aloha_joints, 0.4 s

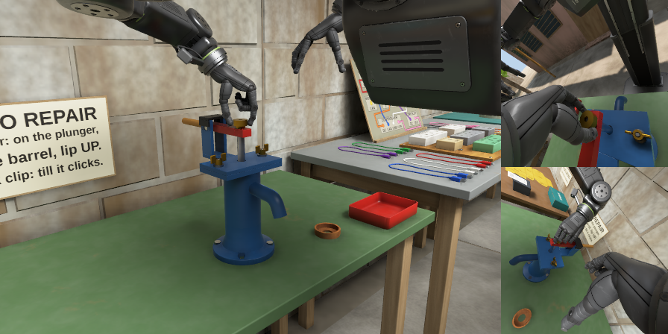R joints 93 62 -84 124 86 -60 17, 457 -141 392, 0 1 -100, 66 75 0, 81, tips 13 -10 103, 18 89 104, 3 90 105, -11 90 102, -24 88 86. L joints 92 29 -102 83 131 -73 -86, 478 53 293, 0 -1 -100, 64 77 -1, 16, tips 13 -19 105, 13 -60 105, 6 -36 62, -8 -33 55, -18 -33 50. Torso joints 800. Base. Camera -193 462 414, 81 -52 -27, -55 -84 -2
[1.601, 0.506, -1.775, 1.444, 2.284, -1.278, -1.501, 0.20, 0.013, -0.019, 0.105, 0.013, -0.060, 0.105, 0.006, -0.036, 0.062, -0.008, -0.033, 0.055, -0.018, -0.033, 0.050, 1.628, 1.075, -1.466, 2.166, 1.507, -1.055, 0.290, 1.00, 0.013, -0.010, 0.103, 0.018, 0.089, 0.104, 0.003, 0.090, 0.105, -0.011, 0.090, 0.102, -0.024, 0.088, 0.086, 0.800, 0.000, 0.000, 0.000]

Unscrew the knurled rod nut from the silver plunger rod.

[1.679, 0.621, -1.860, 1.636, 2.231, -0.973, -1.111, 0.00, 0.013, -0.025, 0.103, 0.013, -0.052, 0.104, 0.006, -0.036, 0.058, -0.008, -0.033, 0.052, -0.018, -0.033, 0.047, 1.637, 1.072, -1.460, 2.164, 1.518, -1.065, 0.291, 1.00, 0.013, -0.010, 0.103, 0.018, 0.089, 0.104, 0.003, 0.090, 0.105, -0.011, 0.090, 0.102, -0.024, 0.088, 0.086, 0.796, 0.000, 0.000, 0.000]
